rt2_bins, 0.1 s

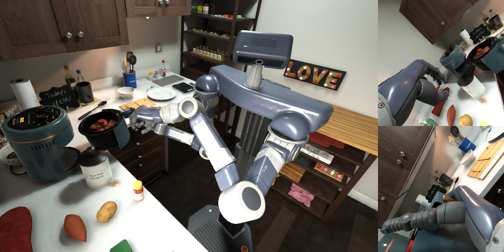R 369 -595 194, 89 -45 11, -45 -89 -5, 42, tips 95 -23 82, 19 35 78, 5 33 75, -9 30 70, -24 36 69. L 462 -155 391, 35 -35 -87, -48 73 -49, 18, tips 15 -27 124, 24 -58 126, 6 -63 125, -10 -40 66, -21 -39 60. Base. Camera 688 426 818, -51 -65 -56, -80 59 5

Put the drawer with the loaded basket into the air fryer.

0 128 128 128 128 128 128 138 128 128 128 128 128 128 128 128 128 128 128 128 128 128 128 128 125 128 128 128 128 230 128 127 128 128 129 128 128 129 128 128 128 128 128 128 128 128 128 128
